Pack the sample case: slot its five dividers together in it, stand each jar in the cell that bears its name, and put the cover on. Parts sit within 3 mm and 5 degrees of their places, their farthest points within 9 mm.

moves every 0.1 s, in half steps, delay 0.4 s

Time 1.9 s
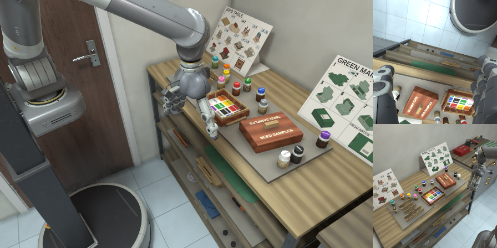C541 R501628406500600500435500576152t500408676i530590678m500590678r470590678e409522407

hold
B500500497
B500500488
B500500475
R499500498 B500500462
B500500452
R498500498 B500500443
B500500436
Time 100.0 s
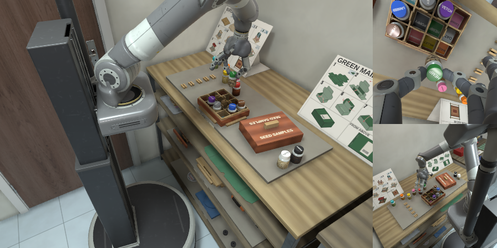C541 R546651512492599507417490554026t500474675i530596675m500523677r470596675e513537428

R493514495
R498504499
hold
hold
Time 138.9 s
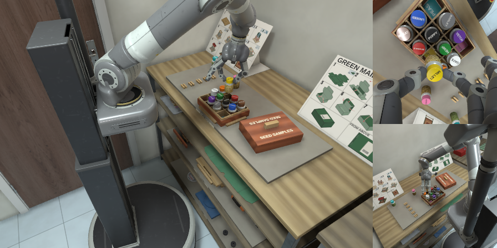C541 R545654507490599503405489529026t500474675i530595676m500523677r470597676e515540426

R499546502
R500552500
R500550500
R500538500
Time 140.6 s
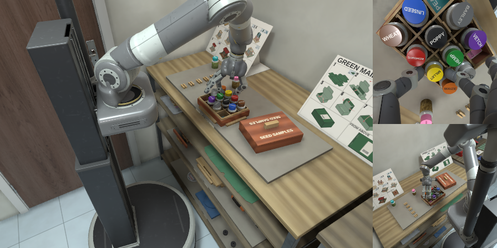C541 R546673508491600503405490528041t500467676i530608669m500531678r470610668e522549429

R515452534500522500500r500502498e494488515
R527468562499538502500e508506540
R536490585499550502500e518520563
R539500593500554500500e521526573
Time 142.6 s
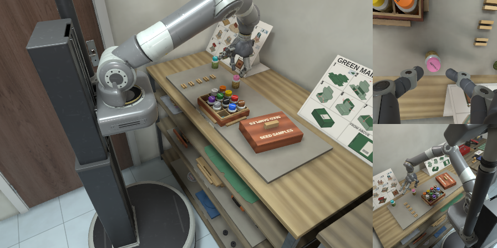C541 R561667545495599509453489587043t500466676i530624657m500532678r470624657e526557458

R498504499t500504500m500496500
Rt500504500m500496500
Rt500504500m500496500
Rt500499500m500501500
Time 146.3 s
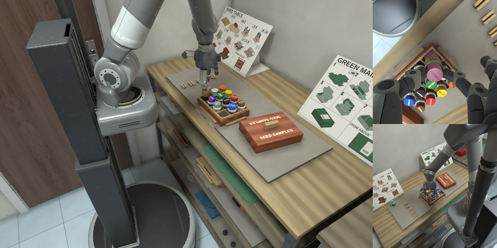C541 R518662507504600509528490595026t500474675i530594676m500523678r470594676e493520440

R499512497t500503499m500496499
Rt500499500m500501500
R500500500t500498500m500502500
Rt500497500m500503500
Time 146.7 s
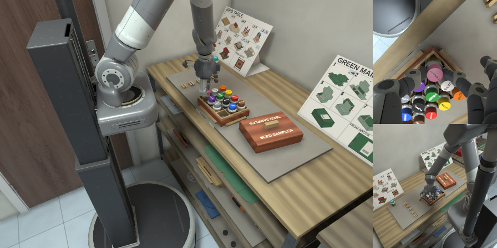C541 R519671508504600509528490595026t500474675i530594676m500523678r470594676e498523445

Rt500496500m500504500
Rt500494500i500514493m500506500r500514493
Ri500517491r500520489
Ri500521488
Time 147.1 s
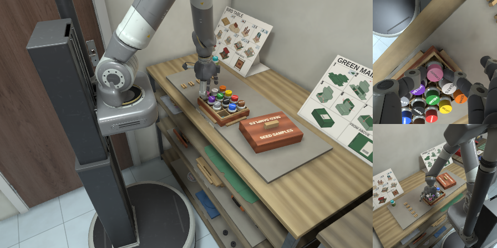C541 R519673507505599509528490595031t500472676i530594676m500526678r470594676e498524446

R500498500i500515490r500515490
R500484500i500512491r500512491
R499468502i500508493r500509492
R502456518500498500500i500506495r500505495
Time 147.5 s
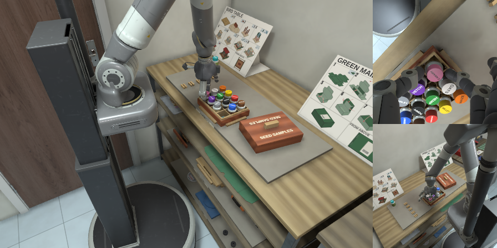C541 R519673507505599509528490595042t500466676i530614666m500531678r470613666e498524446

R508450540500494500500r500503497
R516468569500490500500e520516510
R519490589499486502500r500501500e545534533
R521500599499484502500r500501500e550542548
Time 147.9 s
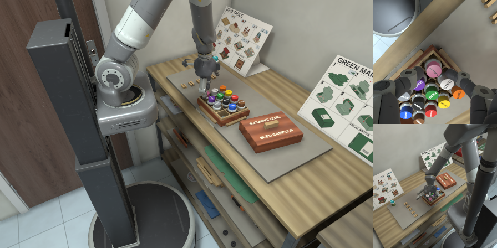C541 R519665510505599509527490596042t500466676i530624657m500532678r470623658e495521443

R521502599500484500500
R519500595503484499500
R520498596503484499500
R521500599502484501500
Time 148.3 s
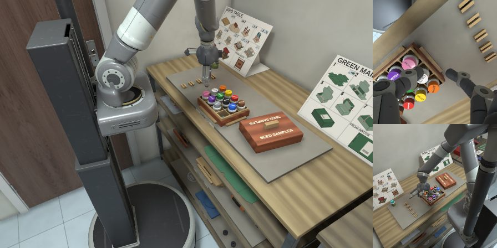C541 R523662530503600509517491598042t500466676i530625657m500532678r470625656e502527449

R520500598500484500500
R520500596501486498500
R520498598503486499500
R520498598503484499500
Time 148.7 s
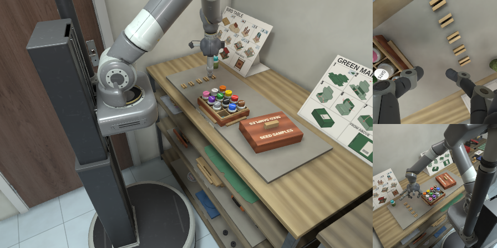C541 R527662549501600510506490599042t500466676i530625657m500532678r470625657e510537462

R522500597503484499500e510560566
R520500596503484499500
R520500596503486499500
R519500593501486498500
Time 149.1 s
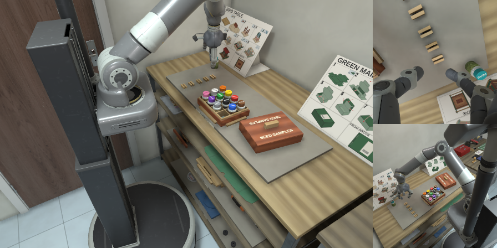C541 R532662571500600510494490599042t500466676i530625657m500532678r470625657e513548478

R519500589501486498500
R514506563503490499500
R508510533503494499500
R506506511
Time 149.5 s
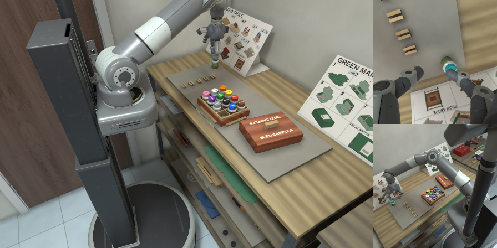C541 R536662592498600510482490598042t500466676i530625657m500532678r470625657e512563495

hold
hold
hold
hold
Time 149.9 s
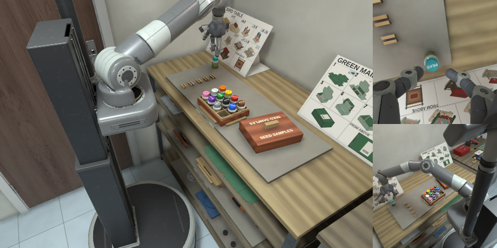C541 R538664601498599510477490597042t500466676i530625657m500532678r470625657e509572503

hold
R501510498
R500522496
R500534494
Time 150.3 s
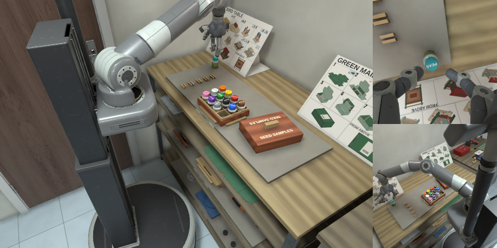C541 R538664601498599510477490597042t500466676i530625657m500532678r470625657e509572503

R501538496t500504500m500496500
R501532498
R500524500t500504500m500496500
R500512500t500504500m500496500
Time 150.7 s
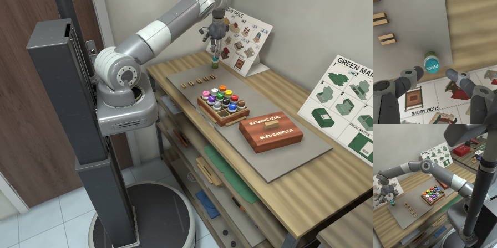C541 R538668601498599510477490597042t500466676i530625657m500532678r470625657e510573503

Rt500504500m500496500
Rt500504500m500496500
Rt500504500m500496500
R500500500t500501500m500499500
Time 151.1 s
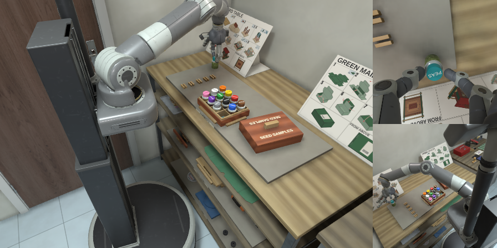C541 R538674601498599510477490597032t500471676i530625657m500527678r470625657e510576504

Rt500504499i500497503m500493498r500498502
R501498498t500508497i500493506m500486495r500494505
R501484498t500511496i500493506m500483493r500491508
R500464500i500492506m500484494r500492507
R498434499t500511497i500492506m500484495r500492506e497472492
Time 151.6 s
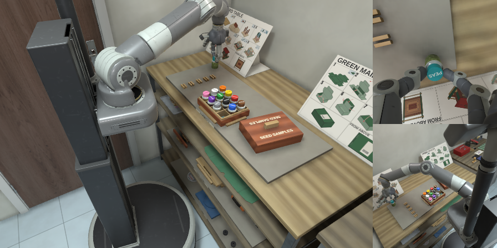C541 R538674601498599510477490597028t500473676i530624657m500525678r470625657e510576504

R498412495499502502500i500492506r500492506e495462485
R500414472499514502500i500492505r500494504
R500432444500526500500i500492505
R498462418500538500500i500492505
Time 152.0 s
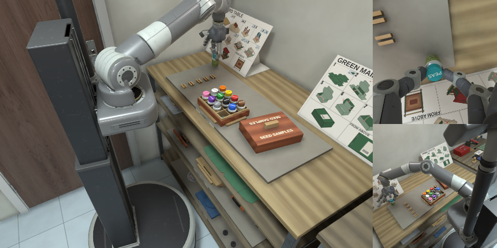C541 R538663600498599510477489597026t500474675i530614666m500523677r470612667e510572502

R498488400499546502500i500492505
R498500396499550502500
R498500396499550502500e496436423
R496500395499550502500e490442427
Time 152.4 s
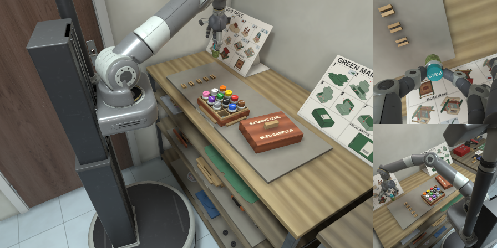C541 R538651589500599511496489599026t500474676i530605671m500523677r470605672e510556490

R496500395499550502500e481444433
R496500395497550501500
R498500396497550501500
R497500398499550502500
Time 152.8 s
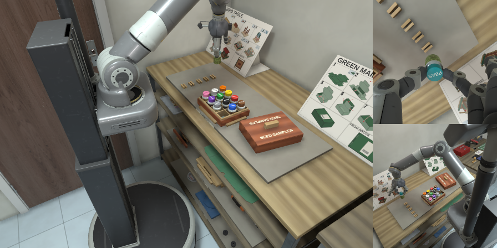C541 R538651563505599511538488592026t500474676i530600675m500523677r470604673e509541473

R498498396499550502500
R498498396499550502500
R497500398497550501500e458462458
R497500398497548501500
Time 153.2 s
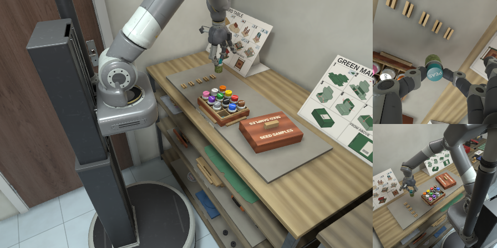C541 R537652540508599508570489570026t500474676i530600675m500523677r470604673e502529460

R498500396499548502500
R498500396500550500500
R498500396498550499500
R497500398497550501500
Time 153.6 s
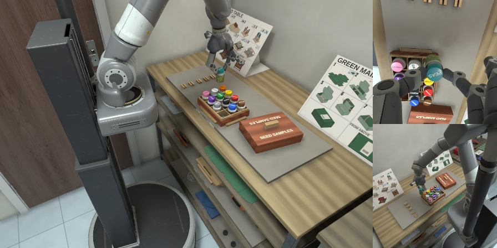C541 R536651520510599505590489543026t500474676i530600675m500523677r470604673e492520450

R497500398499550502500
R499500399500548500500
R498500407498544499500
R497510437497530501500
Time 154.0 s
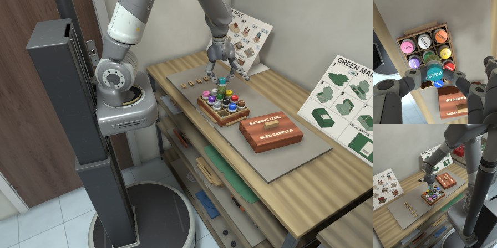C541 R536652496511599501599489505026t500474676i530600675m500523677r470604673e480513445

R500518468499514502500
R503514488500506500500
R501504498498502499500
hold
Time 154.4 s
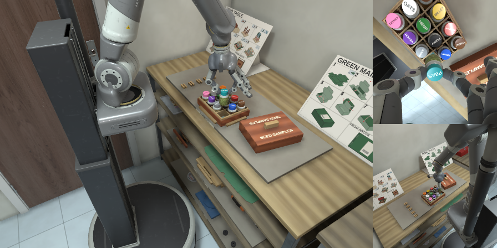C541 R535652477510599498596489473026t500474676i530600675m500523677r470604673e474510441

hold
R500514500
R499530497499498502500e534514496
R500542500e544518498
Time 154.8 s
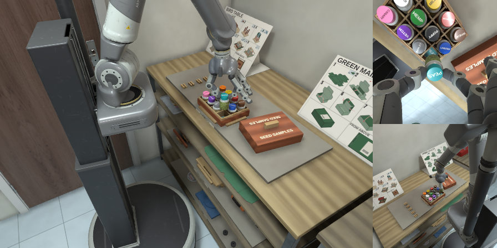C541 R535654475510599497595489471026t500474676i530600675m500523677r470604673e475511441

R500546500499500502500e543520504
R500550500
R500550500
R500538500
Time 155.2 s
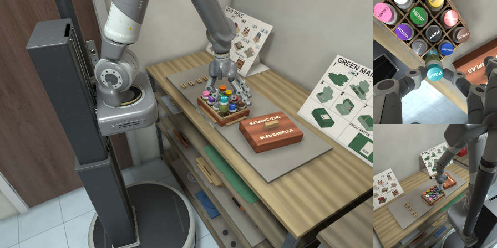C541 R535660475509600497595490472026t500474676i530600675m500523677r470604673e481513441

R500524500t500509497m500488496r500503498
R498512499t500503499m500496499r500501499
R500504500t500499500m500501500r500501500
Rt500498500m500502500
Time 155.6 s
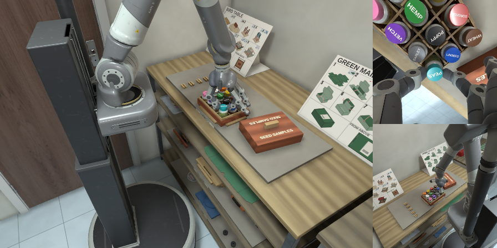C541 R536671475508600496595491471026t500474676i530600675m500523677r470604673e490518444

Rt500496500m500503500
Rt500496500m500504500r500501500
Rt500494500i500512493m500506500r500510493
Ri500515491r500512492
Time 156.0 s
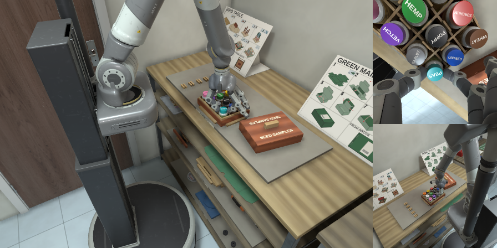C541 R535672475509600496595491471030t500472676i530600675m500526678r470603673e491519444

Ri500514491r500515488
R500498500i500509493r500513490
R500484500i500506495
R501468498t500496500i500505496m500505500r500505496
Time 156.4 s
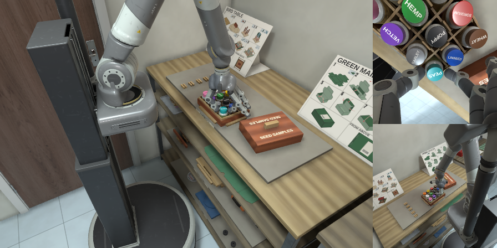C541 R535672475509600496595491471040t500467676i530609670m500531678r470609670e491519444

R512450492500496500500t500487500i500507495m500513500r500505496
R530442484500490500500t500486500i500505496m500514500r500505496
R557462469501480503500i500505496
R581488457500472504500t500494500i500505496
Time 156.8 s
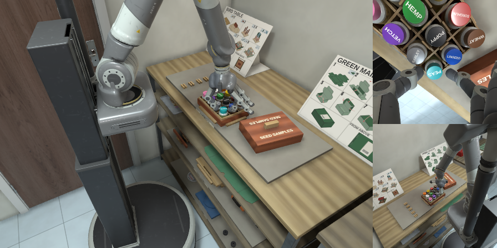C541 R536669475509600496595490472044t500465676i530616665m500533678r470620661e488517443

R594502451500468504500i500505496
R593502450500468504500e553536446
R588500451501468503500m500501500
R590500451501468503500
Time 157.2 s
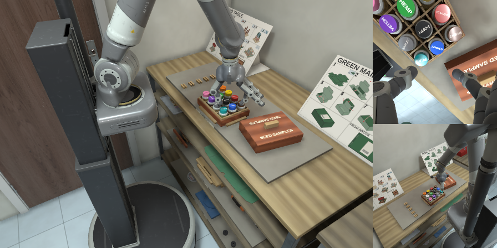C541 R547660469508600498599492486070t500452676i530622660m500546678r470624658e487517436

R589500453499470502500i500502498
R584500456499472502500
R563502467500478500500
R536504480500486500500
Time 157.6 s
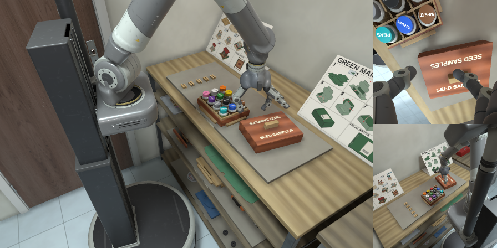C541 R568661458505600500599495511072t500451676i530623659m500547678r470625657e499526424

R516502491
hold
hold
hold
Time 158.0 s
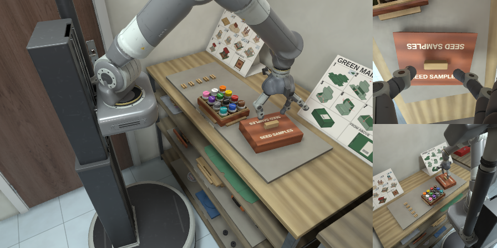C541 R582661450503600501596497528072t500451676i530623659m500547678r470625657e507533419

hold
hold
R499500502
hold
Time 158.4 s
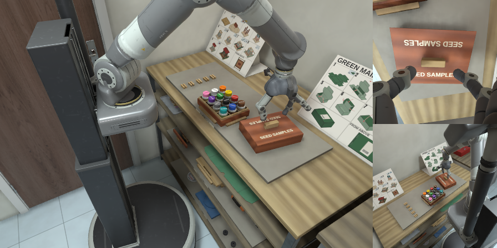C541 R582661450503600501596497528072t500451676i530623659m500547678r470625657e507533419

R499500502
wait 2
R497512501
R497528501500498500500
R497542501
R497546501t500504500i500502498m500496500
R498540499t500505500m500495500e517522494
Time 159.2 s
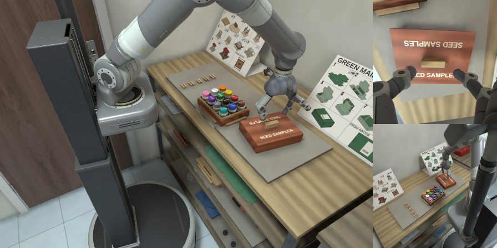C541 R582661451504600501596496528072t500451676i530623659m500547678r470625657e507534419

R499530497t500505500m500495500
R501516498t500505500m500495500
Rt500505500m500495500
Rt500505500m500495500
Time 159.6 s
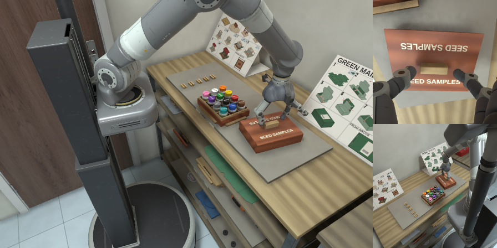C541 R582671451503600501596497528069t500453676i530622659m500545678r470625657e511538418

R500502500t500505500m500500501
Rt500505500
Rt500505500
Rt500505500m500499499
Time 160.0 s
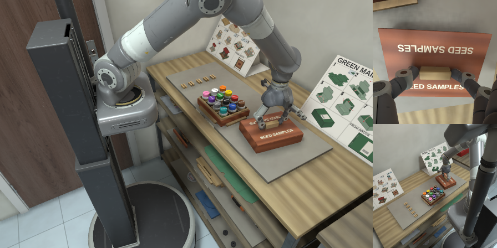C541 R582673451503600501596497528060t500457676i530622660m500541678r470625657e512539418

Rt500505500
Rt500505500
Rt500505500m500499500
R500500500t500505500m500499500
R500486500t500506500m500499500
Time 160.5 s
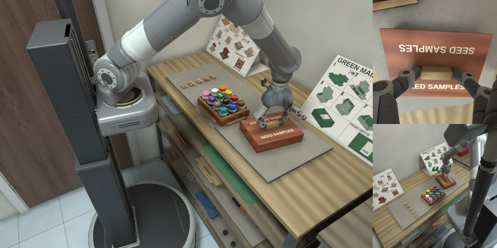C541 R582673451503600501596497528058t500461676i530622660m500543679r470625657e512539418

R500466500t500504499m500492499r500499501
R500440500t500511497i500499500m500478496r500495504
R497420501t500518494i500495504m500466491r500493506
R494418509500494500500t500521493i500493506m500465490r500493506
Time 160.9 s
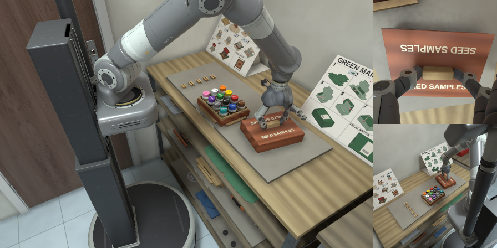C541 R582673451503600501596497528057t500465676i530622660m500545679r470625657e512539418

R485430516500486500500t500523493i500494505m500465490r500492506
R471456531500466500500i500495503r500492506
R456482545500448500500i500496503r500492506e480484496
R449496553499440502500i500498501r500492505
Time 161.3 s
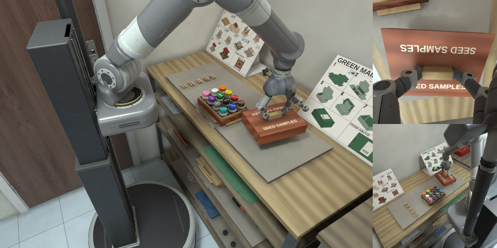C541 R581655452504600501595496532053t500466676i530614666m500543678r470618663e504531419

R448500555499438502500r500492505
R445500558500436500500
R445500558500438500500i500497502r500494503
R446498556501438503500i500495503
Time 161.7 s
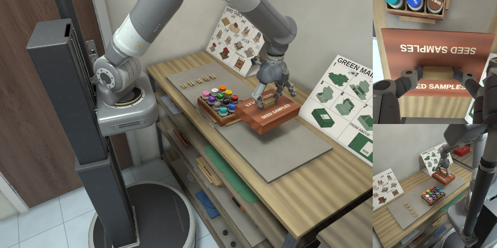C541 R571651462503600502575496566053t500466676i530608670m500543678r470607670e499526419

R446500556501438503500e498500499
R447500554500440500500r500496502
R446500556500440500500i500498501r500496502
R447498559500438500500
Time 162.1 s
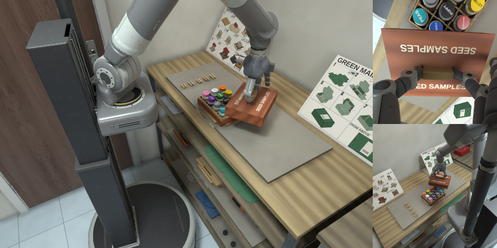C541 R560651473502600503540496592053t500466676i530606671m500543678r470601674e496524421

R448500557499438502500i500498501r500497501
R449500553501440503500e513508505
R452502550502444501500i500498501r500498500e516510504
R468510533500464500500
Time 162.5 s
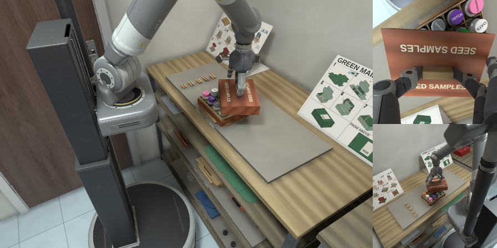C541 R548651486500600503493497600053t500466676i530602673m500543678r470597675e496524423

R483518517500484500500
R493514506502494501500i500498501
hold
hold
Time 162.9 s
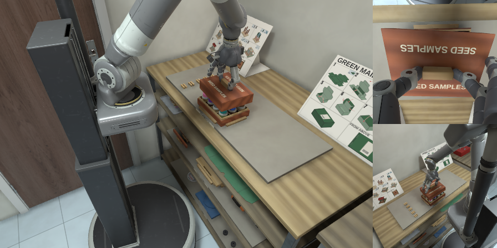C541 R538653497499600503454497589053t500466676i530601674m500543678r470594676e499525425

hold
R503516497
R507530492
R507534494
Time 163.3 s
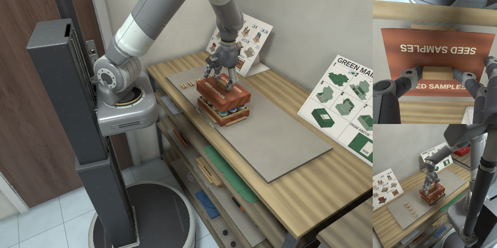C541 R537654497498600503452496588053t500466676i530599675m500543678r470594676e500526425

R504532495
R499524497
R500516500
R500512500
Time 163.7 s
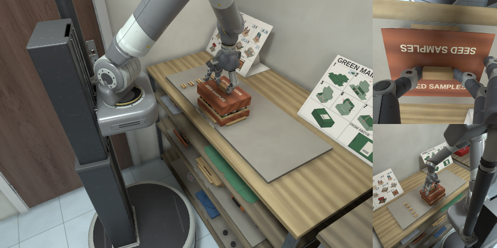C541 R539660496498600503453496588053t500466676i530599675m500543678r470594676e503529425

R500510500
R500506500
hold
R500500500500500500500
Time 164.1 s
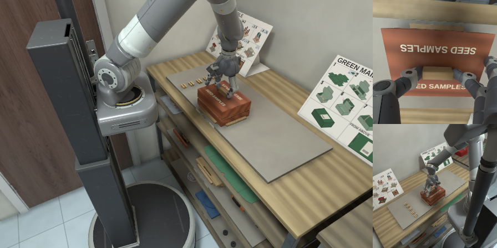C541 R539665496498600503453496588053t500466676i530599675m500543678r470594676e506531426

hold
hold
hold
R501500498
